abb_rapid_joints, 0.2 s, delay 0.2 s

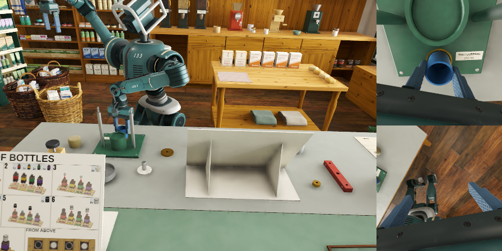R joints -13 142 42 79 -40 112 -154, 372 -303 464, 0 0 -100, 0 -100 0, 110. L joints 111 52 -122 129 90 -69 100, 349 197 57, 2 0 -100, 44 -90 1, 47. Torso joints 389. Base. Camera 975 1160 688, -67 -58 -47, -67 75 3
T_ROB_R: MoveAbsJ [-12.9,142.1,41.6,79.2,-39.9,111.7,-154.5], vmax, fine, tool0;
T_ROB_R: g_MoveTo 110.0;
T_ROB_L: MoveAbsJ [110.9,51.7,-122.3,128.7,89.5,-69.4,99.6], vmax, fine, tool0;
T_ROB_L: g_MoveTo 47.3;
Set_torso [389.0];
Set_base [0.0,0.0,0.0];

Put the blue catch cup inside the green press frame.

T_ROB_R: MoveAbsJ [-12.9,142.1,41.6,79.2,-39.8,111.7,-154.5], vmax, fine, tool0;
T_ROB_L: MoveAbsJ [110.9,51.7,-122.3,128.7,89.5,-69.4,99.7], vmax, fine, tool0;
T_ROB_L: g_MoveTo 58.4;
Set_base [-0.2,0.1,0.0];
